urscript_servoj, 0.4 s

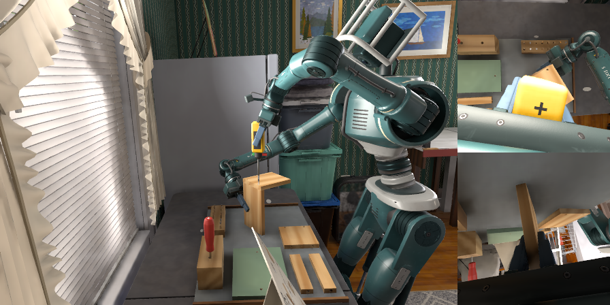R joints 52 18 -57 42 -75 91 -109, 484 -93 835, -41 70 -59, -86 -50 0, 15. L joints 122 10 -109 102 97 -66 74, 451 -37 1111, 38 -10 -92, -26 -97 -1, 42. Torso joints 445. Base. Camera 555 1122 1351, 0 -97 -23, -100 1 -4
servoj([0.9071, 0.3222, -0.9943, 0.7302, -1.3120, 1.5894, -1.9081]) # right
rq_move(221) # right
servoj([2.1332, 0.1828, -1.9067, 1.7752, 1.6890, -1.1460, 1.2984]) # left
rq_move(158) # left
set_torso([0.445])
set_base([0.000, 0.000, 0.0000])

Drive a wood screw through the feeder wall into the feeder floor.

servoj([0.9114, 0.3153, -0.9952, 0.7155, -1.3114, 1.5969, -1.9150]) # right
rq_move(255) # right
servoj([2.1047, 0.1780, -1.9317, 1.7767, 1.6628, -1.1200, 1.3030]) # left
rq_move(181) # left
set_torso([0.444])
